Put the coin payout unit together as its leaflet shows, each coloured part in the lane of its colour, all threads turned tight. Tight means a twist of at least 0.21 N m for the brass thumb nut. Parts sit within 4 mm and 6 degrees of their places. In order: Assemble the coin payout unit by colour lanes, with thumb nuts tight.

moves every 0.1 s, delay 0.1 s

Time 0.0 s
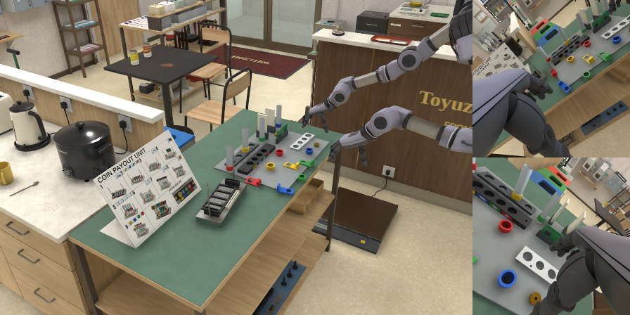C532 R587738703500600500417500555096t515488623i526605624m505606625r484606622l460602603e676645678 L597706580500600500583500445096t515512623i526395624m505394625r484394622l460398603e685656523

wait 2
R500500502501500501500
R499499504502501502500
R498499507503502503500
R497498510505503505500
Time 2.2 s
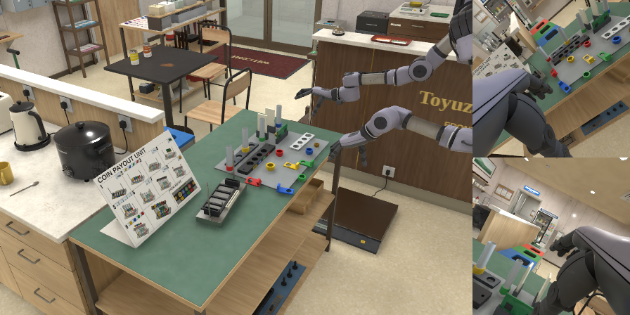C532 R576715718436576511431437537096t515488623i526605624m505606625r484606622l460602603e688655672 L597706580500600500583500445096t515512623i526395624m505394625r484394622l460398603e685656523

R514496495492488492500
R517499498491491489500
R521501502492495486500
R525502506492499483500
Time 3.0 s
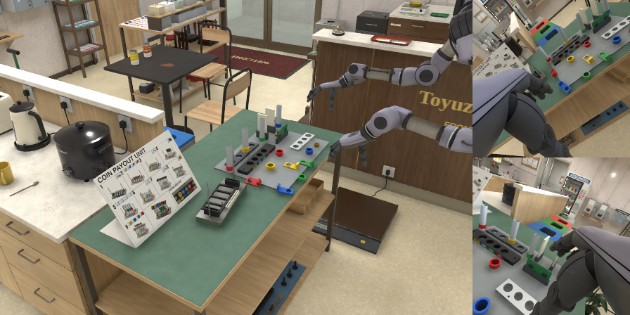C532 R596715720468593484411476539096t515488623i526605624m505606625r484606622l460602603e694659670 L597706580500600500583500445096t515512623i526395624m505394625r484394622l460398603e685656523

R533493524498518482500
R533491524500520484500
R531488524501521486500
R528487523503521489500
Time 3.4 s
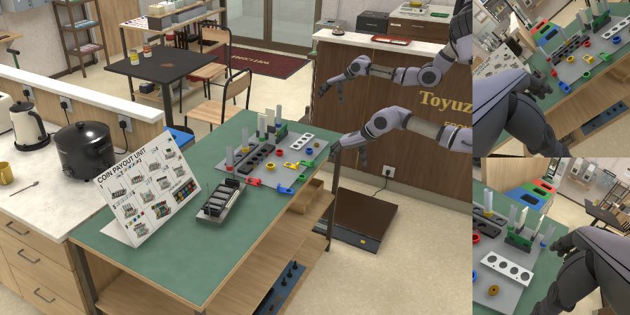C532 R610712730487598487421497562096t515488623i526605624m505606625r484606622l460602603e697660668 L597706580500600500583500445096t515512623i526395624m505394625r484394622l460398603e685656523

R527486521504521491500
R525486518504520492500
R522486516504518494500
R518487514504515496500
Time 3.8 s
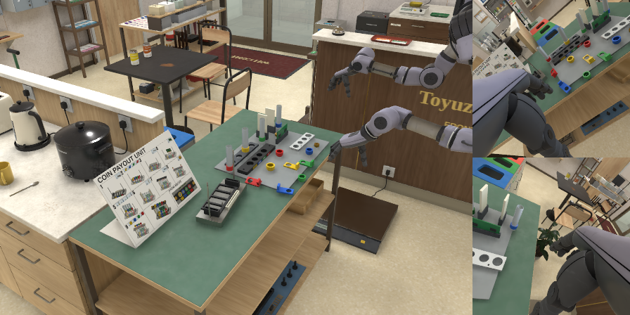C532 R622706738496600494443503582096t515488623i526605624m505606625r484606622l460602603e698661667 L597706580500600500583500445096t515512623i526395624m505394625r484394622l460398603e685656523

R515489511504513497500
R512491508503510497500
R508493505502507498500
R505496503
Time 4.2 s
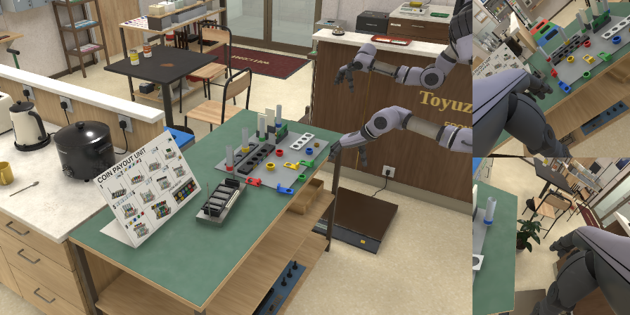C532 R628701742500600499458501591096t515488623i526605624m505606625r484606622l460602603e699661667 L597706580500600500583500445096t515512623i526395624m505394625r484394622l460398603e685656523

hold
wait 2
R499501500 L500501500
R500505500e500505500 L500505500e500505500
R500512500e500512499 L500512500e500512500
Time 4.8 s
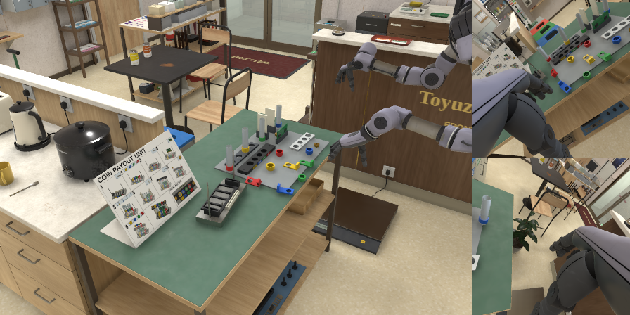C532 R628701743500600500459500591096t515488623i526605624m505606625r484606622l460602603e699661667 L597706580500600500583500445096t515512623i526395624m505394625r484394622l460398603e685656523

R500520500e500519499 L500519500e500519500
R500525500e500522500 L500525500e501522501
R500527500e500523499 L500527500e501524502
R500525500e501523499 L500526500e501523501
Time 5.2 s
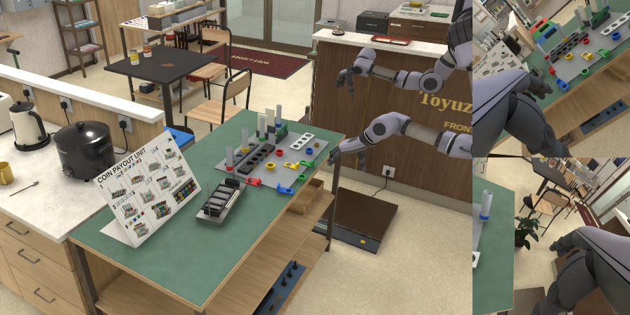C532 R628708743500600500459500591096t515488623i526605624m505606625r484606622l460602603e699668667 L597713580500600500583500445096t515512623i526395624m505394625r484394622l460398603e685663523

R500523500e500522500 L500522500e500522500
R500522500e500522500 L500521500e500522499
R500521500e500522500 L500521500e500521500
R500521500e500522500 L500522500e500522500
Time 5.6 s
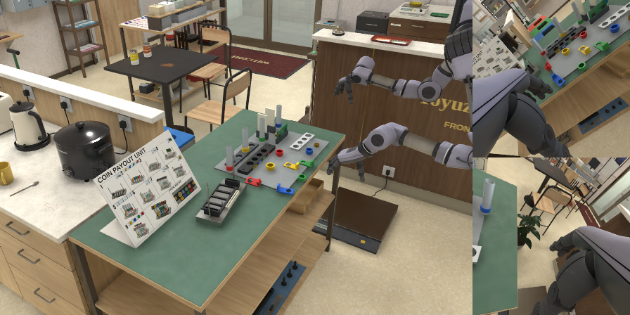C532 R628718743500600500459500591096t515488623i526605624m505606625r484606622l460602603e699677667 L597723580500600500583500445096t515512623i526395624m505394625r484394622l460398603e685672523

R500522500e500522499 L500522500e500522500
R500522500e500522499 L500521500e500522500
R500520500e500522500 L500520500e499522499
R500514500e499521500 L500515500e499521497
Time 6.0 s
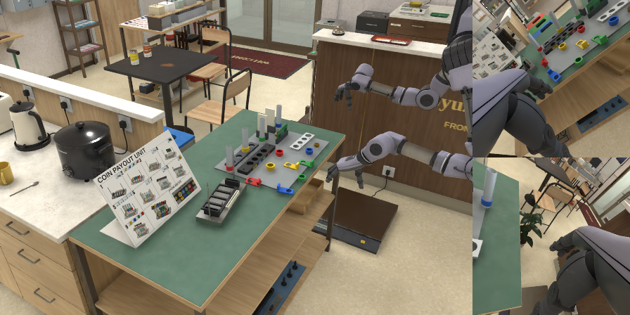C532 R628727743500600500459500591096t515488623i526605624m505606625r484606622l460602603e699686667 L597732580500600500583500445096t515512623i526395624m505394625r484394622l460398603e685681523

R500507500
hold
hold
hold
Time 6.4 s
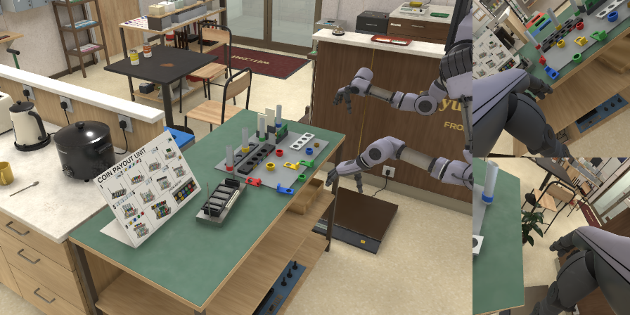C532 R628731743500600500459500591096t515488623i526605624m505606625r484606622l460602603e699692667 L597735580500600500583500445096t515512623i526395624m505394625r484394622l460398603e685686523

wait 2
Rr500499500
Rr502482501l501495503
Rr504452490l507468506
Rr505439461l512441488
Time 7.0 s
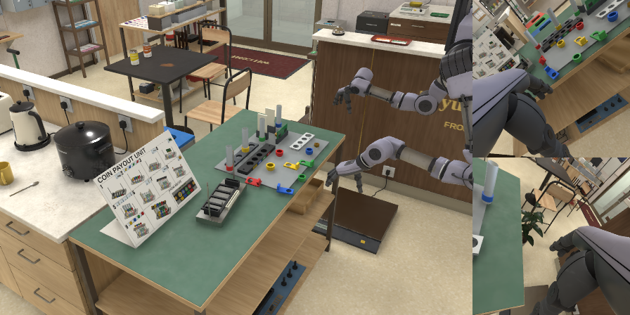C532 R628731743500600500459500591096t515488623i526605624m505606625r485593623l461598605e699692667 L597736580500600500583500445096t515512623i526395624m505394625r484394622l460398603e685686523

Rr503459450l511446461
Rr501485463l505473452
Rr500498482l500495470
Rr500500492l500500492
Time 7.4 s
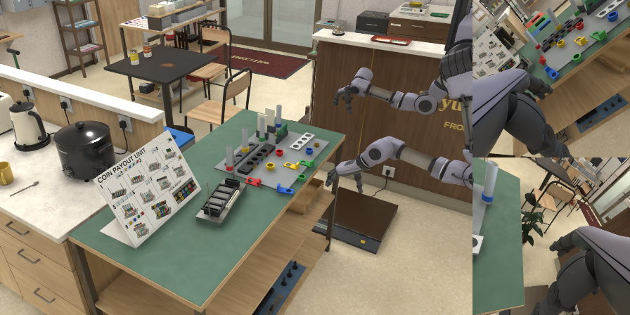C532 R628731743500600500459500591096t515488623i526605624m505606625r489541574l473537571e699692667 L597736580500600500583500445096t515512623i526395624m505394625r484394622l460398603e685686523

Rr500500495l500500498 L499499501
Rr500500498 L494493505501500501500
L487485511502500503500
Rl500500499 L480476518503499504500
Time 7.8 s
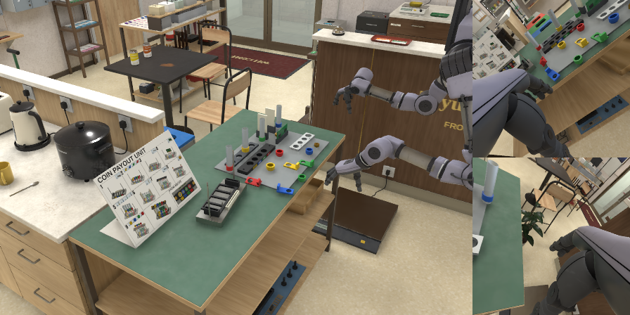C532 R629731743500600500459500591096t515488623i526605624m505606625r489540566l473537560e699692667 L595734582499600501583501445096t515512623i526395624m505394625r484394622l460398603e684687523

L476469522504499505500
L474463523505499505500
L474461522504500506500
L475459522504500506500
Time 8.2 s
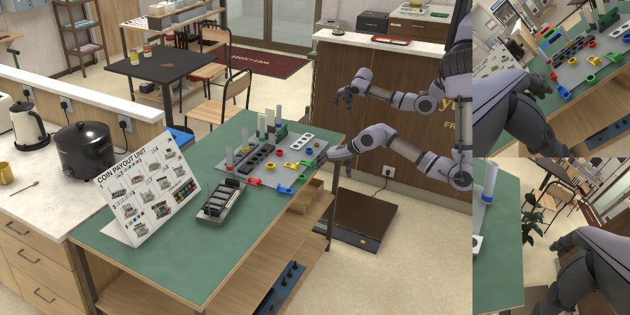C532 R628731743500600500459500591096t515488623i526605624m505606625r489540566l473537560e699692667 L585721590492599507584510446096t515512623i526395624m505394625r484394622l460398603e677691530

L477458522505500506500
L479456520505499506500
L480454519505499506500
L482454518505500506500
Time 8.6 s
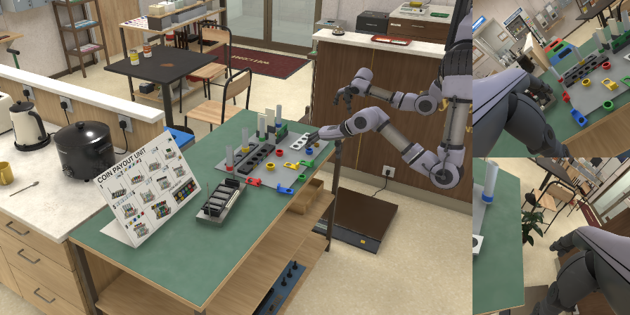C532 R628731743500600500459500591096t515488623i526605624m505606625r489540566l473537560e699692667 L576703599484598513583521448096t515512623i526395624m505394625r484394622l460398603e667695539

L485456516505500506500
L488460513505500505500
L491467510504500504500
L494476506502500503500
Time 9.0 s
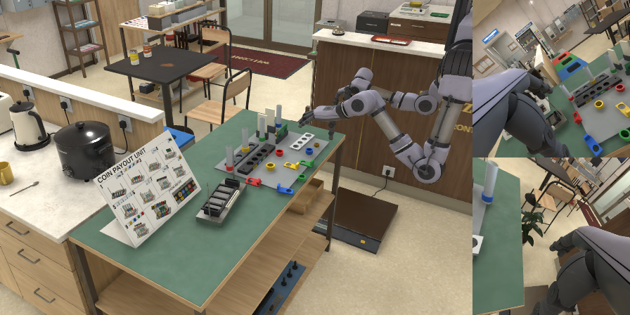C532 R628731743500600500459500591096t515488623i526605624m505606625r489540566l473537560e699692667 L570686606476595520581531450096t515512623i526395624m505394625r484394622l460398603e656696549

L497486504501500502500
L499493502501500501500
R500500500
hold
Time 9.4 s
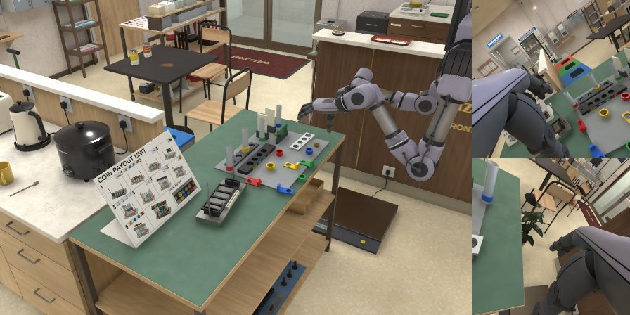C532 R628731743500600500459500591096t515488623i526605624m505606625r489540566l473537560e699692667 L568680607474594522580533450096t515512623i526395624m505394625r484394622l460398603e652696552

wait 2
B500502506
B500506518
B500510534
B500514547
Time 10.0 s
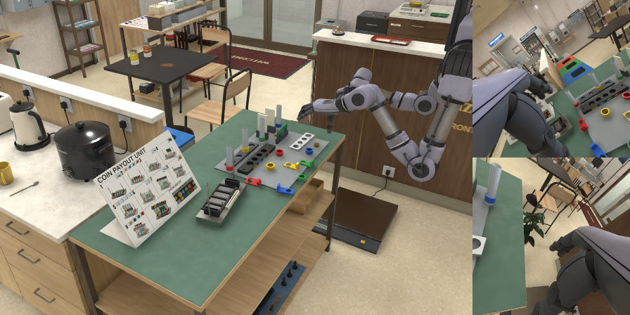C532 R625731741500600500457500590096t515488623i526605624m505606625r489540566l473537560e697692666 L568680604474594521581533452096t515512623i526395624m505394625r484394622l460398603e652696550

B500518558
B499521568
B499523575
B499524578
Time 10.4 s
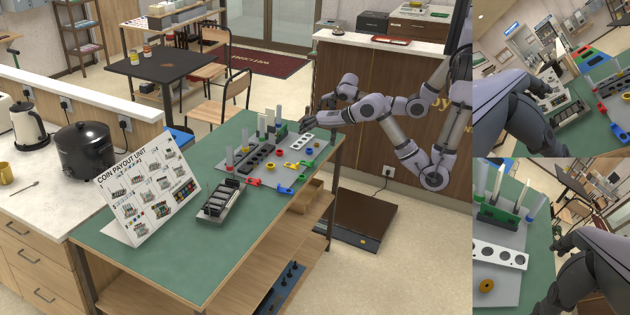C532 R601731720500600500444500583096t515488623i526605624m505606625r489540566l473537560e684692658 L566680576471594517587534465096t515512623i526395624m505394625r484394622l460398603e658696536

B499524579
B499523576
B499522572
B499519562
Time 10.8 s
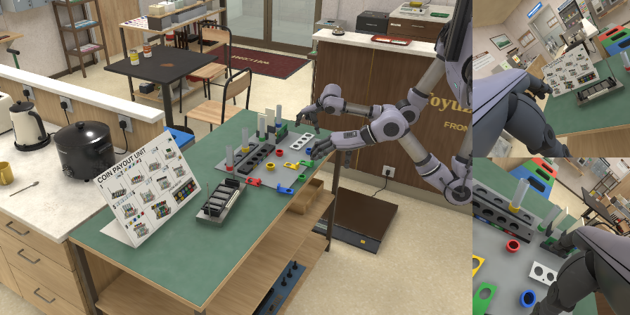C532 R576731690500600500429500570096t515488623i526605624m505606625r489540566l473537560e668691643 L569680542468594511593534483096t515512623i526395624m505394625r484394622l460398603e669696518

B499516552
B500512539
B500508526
hold
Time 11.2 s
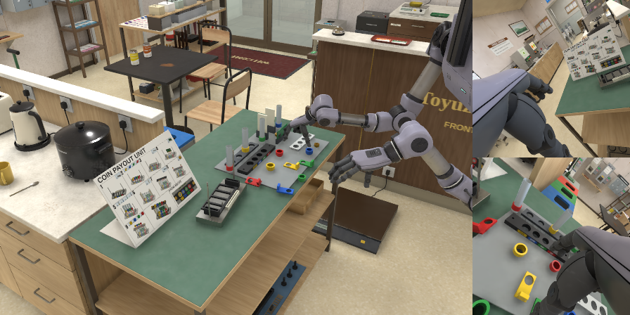C532 R559731657500600500417500556096t515488623i526605624m505606625r489540566l473537560e658691631 L579680510467594505594534500096t515512623i526395624m505394625r484394622l460398603e679696507

hold
hold
hold
hold
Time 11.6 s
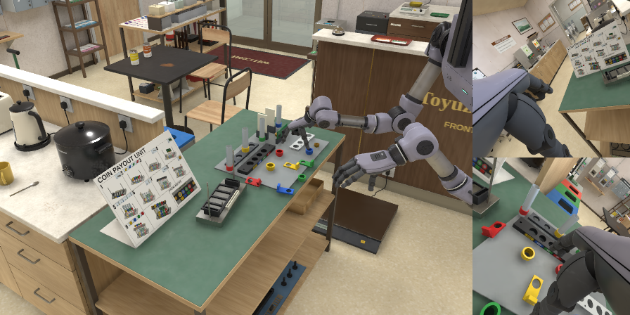C532 R557731654500600500416500554096t515488623i526605624m505606625r489540566l473537560e658692629 L580680508466594504594533502096t515512623i526395624m505394625r484394622l460398603e681696506

hold
hold
R504507506t500503501i500497501m500497500
R509515511t500507501i499493501m500493500
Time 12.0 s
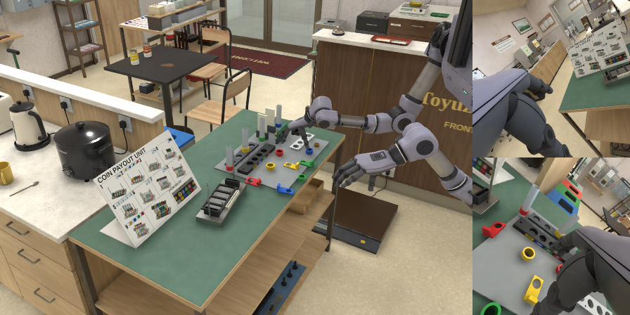C532 R557731654500600500416500554096t515488623i526605624m505606625r489540566l473537560e658692629 L580680508467594504594533502096t515512623i526395624m505394625r484394622l460398603e680696507

R512524515t500509501i499491501m500490500
R511528513t500510500i499490500m500489500
R507528510t500510500i499491500m500489500
R504524505t500510500i499490500m500490500
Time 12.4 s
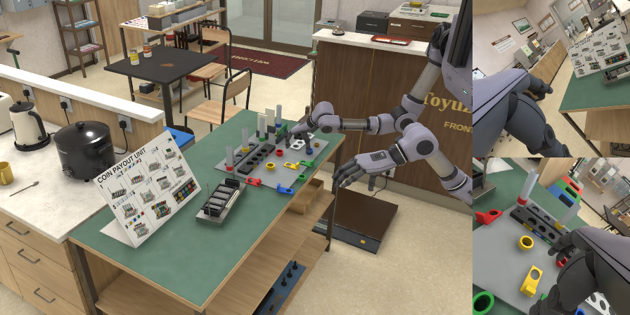C532 R561741660500600500416501554079t515499624i525593626m505594625r489540566l473537560e662693633 L580680508467594504594533502096t515512623i526395624m505394625r484394622l460398603e680696506

R501518502t500511500i499490500m500490500
R500511500t500511500i499490500m500490500
R500505500t500511500i499490500m500489500
Rt500510500i499490500m500489500
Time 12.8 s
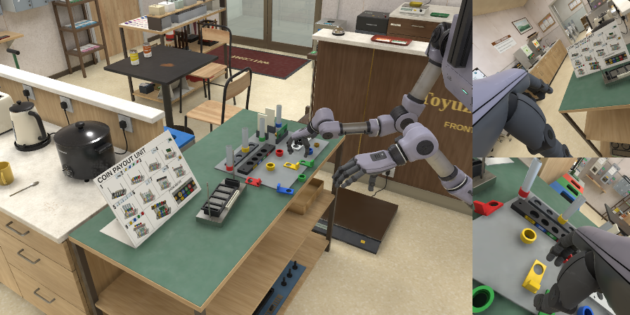C532 R562748661500600500416500554053t515513624i523580626m505581625r489540566l473537560e663694635 L580680507467594504594533502096t515512623i526395624m505394625r484394622l460398603e680696506

Rt500510500i499489500m500489500
Rt500509500i499494500m500495500
Rt500503500i499494500m500495500
Rt500503500m500496500
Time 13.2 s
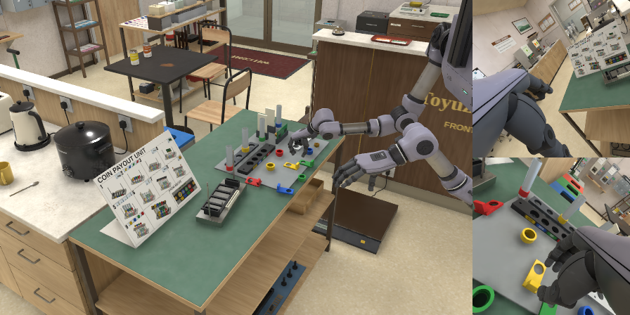C532 R562748661500600500416500554030t515524624i522569626m505570625r489540566l473537560e663694635 L580680508467594504594533502096t515512623i526395624m505394625r484394622l460398603e680696506

Rt500501500m500499500
Rt500508499i500495499m500497499r500500499l500500499
R500507500t500502500i500500499m500499500r500499500l500501500
R500515500i500501500r500500501
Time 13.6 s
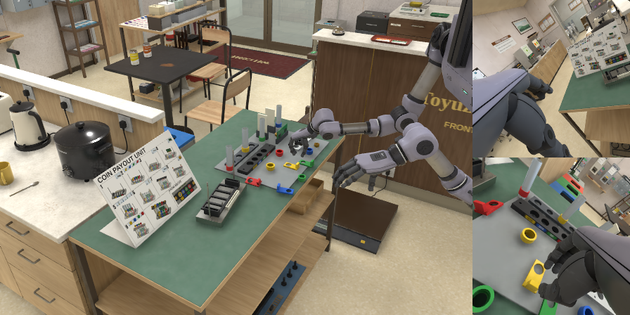C532 R562748661500600500416500554024t515527624i522565626m505567625r489540566l473537559e663694635 L580680508467594504594533502096t515512623i526395624m505394625r484394622l460398603e680696506

R500523501r500500501l500500501
R500525501
R500524501
R500520500
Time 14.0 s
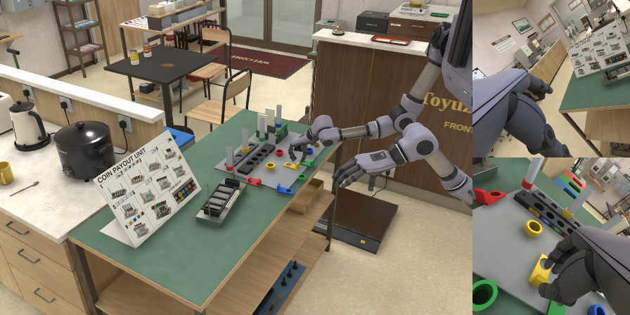C532 R562757661500600500416501554023t515528624i522566626m505566625r489540567l473538560e662693635 L580680508467594504594533502096t515512623i526395624m505394625r484394622l460398603e680696507

R500514500
R501509500
R500505500
hold
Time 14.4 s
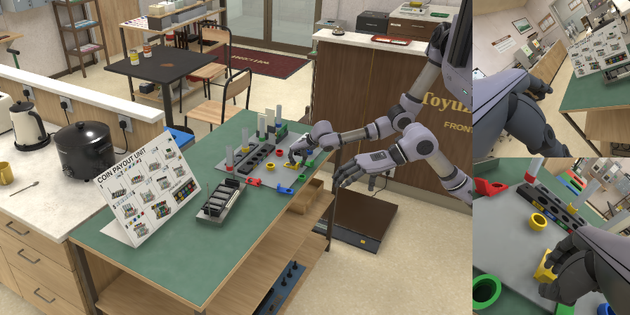C532 R562762661500600500416500554023t515528624i522566626m505566625r489540567l473538560e660693635 L580680508467594504594533502096t515512623i526395624m505394625r484394622l460398603e680696507

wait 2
Rt500502500i500498500m500499500
Rt500505500i499494500m500495500
Rt500505500m500495500
Rt500505500i499494500m500495500
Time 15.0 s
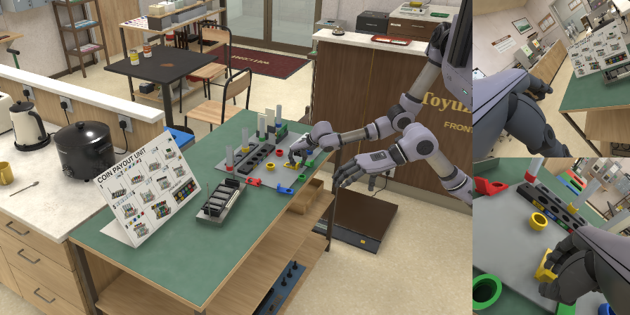C532 R562763661500600500416500554019t515530624i522564626m505564625r489540567l473538560e660693635 L580680508467594504594533502096t515512623i526395624m505394625r484394622l460398603e680696506

Rt500505500i499494500m500495500
Rt500504500i499494500m500495500
Rt500505500i499493499m500495500
Rt500504499i500496499m500498499
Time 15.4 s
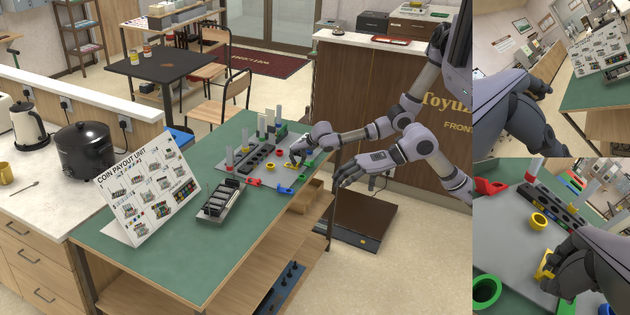C532 R562763661500600500416500554008t515535625i521557626m505558626r489540567l473538560e660693635 L580680508467594504594533502096t515512623i526395624m505394625r484394622l460398603e680696506

Rt501516494i499492496m500494496r500500498l500500498
Rt503526489i499487494m500489494r500500497
R501499500t504530486i499484493m500487493r500500497l500500497
R500489500501499500500r500500497
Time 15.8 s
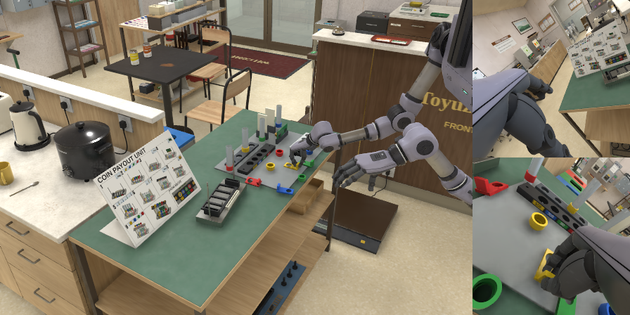C532 R562763661500600500416500554005t515536624i521556626m505556625r489540565l473538559e660693635 L580680507467594504594533502096t515512623i526395624m505394625r484394622l460398603e680696506

R500476500i499483493m500486493r500500497l500500498
R500465500500495500500t504528487r500500497l500500498
R500461500499490499500r500500497l500500498
R500469500499485499500
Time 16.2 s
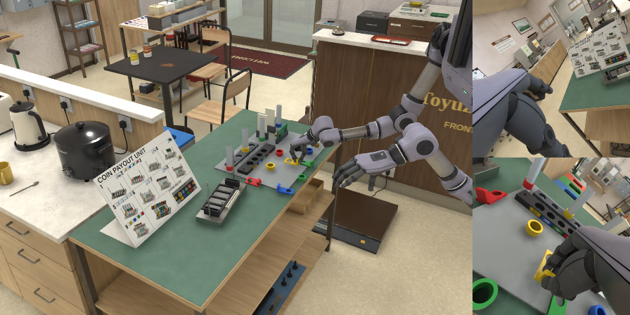C532 R562754661500600500415500552004t515537624i521556626m505556625r489540561l473538556e663694635 L580680507467594504594533502096t515512623i526395624m505394625r484394622l460398603e680696506

R499482500499482499500r500501497l500501498
R500493500500481498500
R499495501500480498500
R499495501499481499500r500501499l500501498
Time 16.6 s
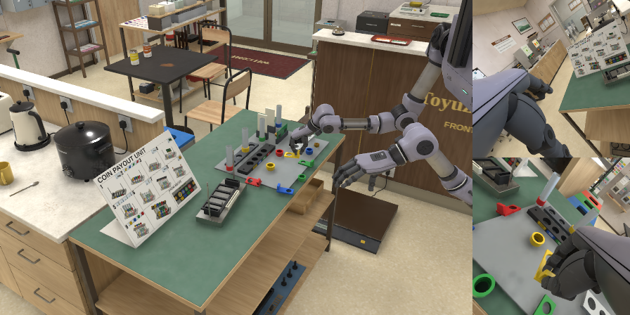C532 R562746661501600500406501534004t515537624i521556626m505556625r488541558l473538554e664694639 L580680507467594504594533502096t515512623i526395624m505394625r484394622l460398603e680696506

R499495501499481499500
R500495500499480498500
R500495500499480498500r500501499l500501499
R500495500498480499500
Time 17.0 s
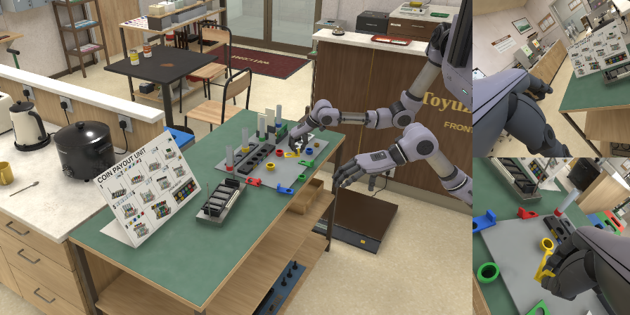C532 R562744661504600500400504507004t515537624i521556626m505556625r488542557l472539552e663693645 L580680508467594504594533502096t515512623i526395624m505394625r484394622l460398603e681696506

R500496500498481499500
R499495500499481499500
R499495500499481498500
R500495501499481498500
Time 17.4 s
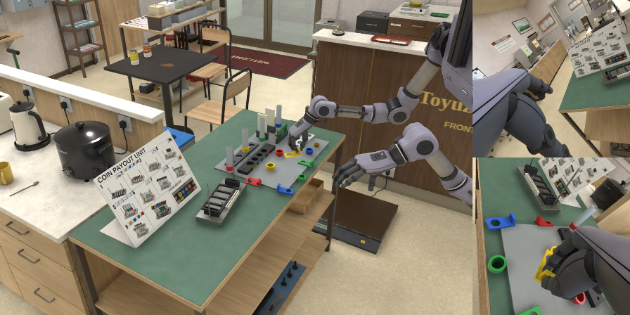C532 R562742661506600500403505475004t515537624i521556626m505556625r488543556l472540551e661691651 L580680508467594504594533502096t515512623i526395624m505394625r484394622l460398603e680696506

R500495501499480498500
R500495500499481499500
R500496499499481499500
R500496500499480498500
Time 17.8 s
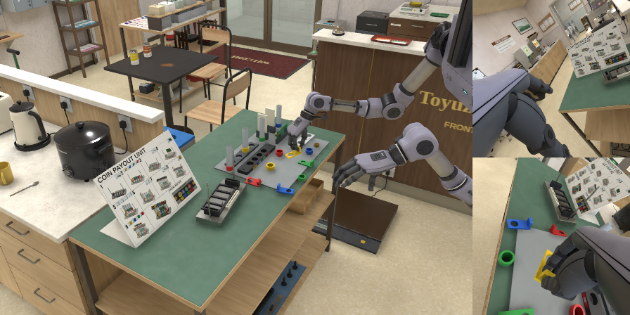C532 R562740661508600501414507449004t515537624i521556626m505556625r488543556l472540551e656688656 L580680508466594504594533502096t515512623i526395624m505394625r484394622l460398603e681696506

R499495500499481498500
R499495500499481498500
R500495500499481499500
R500495500499481499500
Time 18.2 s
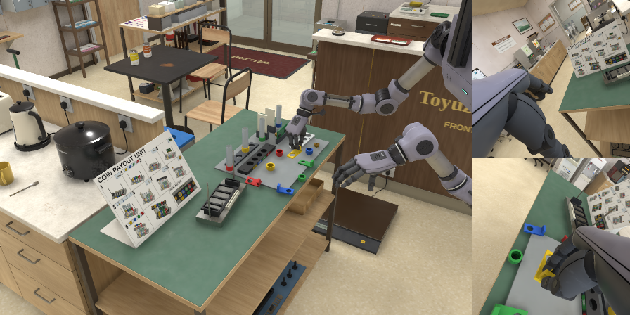C532 R562738661510600502432508428004t515537624i521556626m505556625r488543556l472540551e649684658 L580680508466594504594533502096t515512623i526395624m505394625r484394622l460398603e680696507

R500495500499480499500
R500496500499481498500
R500495500499481498500
R499495500499480498500
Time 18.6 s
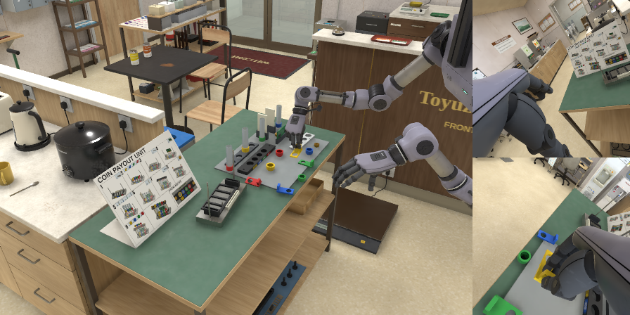C532 R562737661510599504451508413004t515537624i521556626m505556625r488543556l472540551e642680659 L580680508466594504594533502096t515512623i526395624m505394625r484394622l460398603e680696507

R499495500500480498500
R500495500500480498500
R500495499499481499500
R500495499499481499500
